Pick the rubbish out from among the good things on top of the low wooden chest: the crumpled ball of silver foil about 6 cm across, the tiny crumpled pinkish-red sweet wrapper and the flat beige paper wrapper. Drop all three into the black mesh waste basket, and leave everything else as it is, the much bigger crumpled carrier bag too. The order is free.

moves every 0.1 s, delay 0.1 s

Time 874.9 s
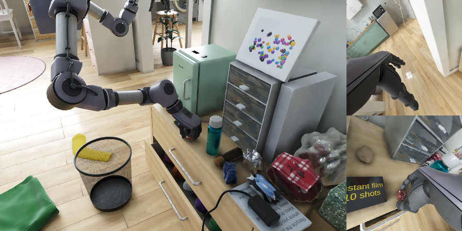C534 R517650436500600500596500473019t515522625i522567626m505544574r489540566l473537560e423583405 L481563632500600500412500453096t515512623i526395624m505394625r484394622l460398603e427579588

Rt500507499i499495500
Rt500501500i500499500
Rt501505499i500495498m500500498r500500499l500500499
Rt501507498i499493497m500500497r500500497l500500497
R499500499t501508498i499492498m500500497
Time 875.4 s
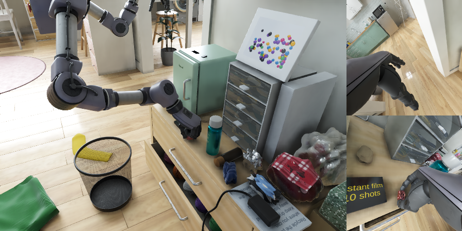C534 R517650436500600500596500473013t514526624i522564625m505544573r489540566l473537559e422583405 L481563632500600500412500453096t515512623i526395624m505394625r484394622l460398603e427579588

R499499499m500500497r500500497l500500497
Rm500500497r500500497l500500498
Rt502508499m500500497l500500498
Rm500500497r500500497l500500498
hold
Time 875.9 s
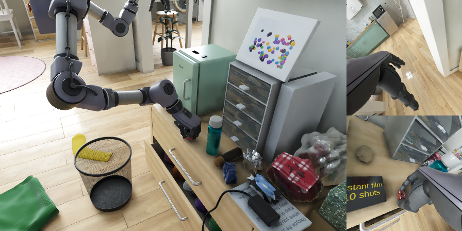C534 R517649436500600500596500473012t514527624i522564626m505544568r489540561l473537555e423582404 L481563632500600500412500453096t515512623i526395624m505394625r484394622l460398603e427579588

R500499500m500500497r500501498l500501498
R496493499499500500500
R489488499498500500500
R477489499498500501500m500501499r500501499l500501499
R464494500498500502500
